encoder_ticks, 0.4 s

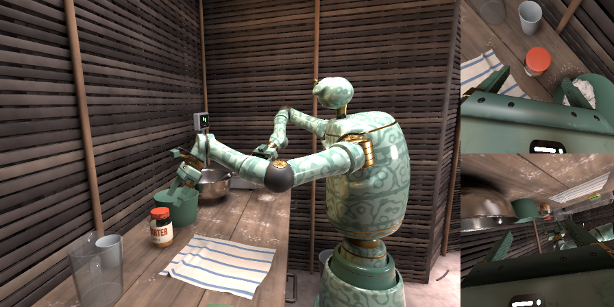R joints 129 34 -121 132 29 -39 -75, 485 16 181, 53 71 -46, -80 59 0, 106. L joints 91 43 -63 77 81 -110 -83, 696 395 158, 47 34 -82, 60 -80 0, 106. Torso joints 232. Camera 294 1183 463, 24 -95 -18, -97 -24 -4
3520,2432,675,3553,2381,1607,1196,106,3088,2540,1328,2919,2965,802,1102,106,232

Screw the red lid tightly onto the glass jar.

3520,2432,675,3553,2382,1607,1196,106,3157,2547,1334,2990,3094,642,1212,106,232
